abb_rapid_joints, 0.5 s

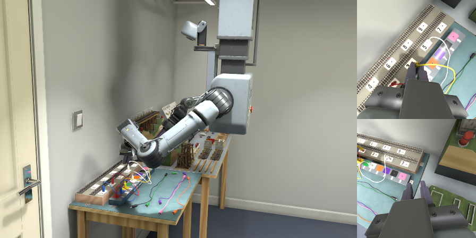R joints 24 84 -43 122 -36 -13 84, 472 -330 195, 56 32 -76, 50 -87 0, 22. L joints 45 25 -53 94 -64 -37 63, 547 15 142, 36 -42 -83, -85 -51 -11, 10. Torso joints 640. Base. Camera -160 1652 735, 24 -95 -20, -97 -25 3
T_ROB_R: MoveAbsJ [24.2,83.9,-42.9,122.2,-35.7,-13.4,83.5], vmax, fine, tool0;
T_ROB_R: g_MoveTo 22.4;
T_ROB_L: MoveAbsJ [45.3,25.1,-52.7,93.8,-64.1,-37.3,62.8], vmax, fine, tool0;
T_ROB_L: g_MoveTo 10.4;
Set_torso [640.2];
Set_base [0.0,0.0,0.0];

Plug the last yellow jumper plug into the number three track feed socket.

T_ROB_R: MoveAbsJ [24.2,84.0,-42.9,122.2,-35.7,-13.4,83.5], vmax, fine, tool0;
T_ROB_L: MoveAbsJ [42.5,21.5,-52.7,84.9,-57.1,-40.7,68.2], vmax, fine, tool0;
T_ROB_L: g_MoveTo 0.4;
Set_base [-0.1,0.2,0.0];
